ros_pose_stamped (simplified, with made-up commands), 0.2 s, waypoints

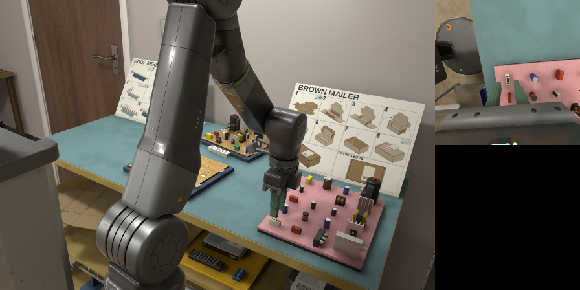R 429 -99 66, 0 0 -100, 100 1 0, 27. Base. Camera -286 -362 568, 77 49 -41, 54 -84 3
pose: {position: {x: 0.4290, y: -0.0995, z: 0.0656}, orientation: {x: -0.704, y: -0.710, z: 0.001, w: 0.002}}
gripper: {position: 0.0271}
base: {forward: 0.0000, left: 0.0000, turn_left: 0.000}

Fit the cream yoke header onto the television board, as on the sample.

pose: {position: {x: 0.4295, y: -0.0982, z: 0.0651}, orientation: {x: -0.704, y: -0.710, z: 0.001, w: 0.002}}
base: {forward: 0.0000, left: 0.0001, turn_left: 0.000}
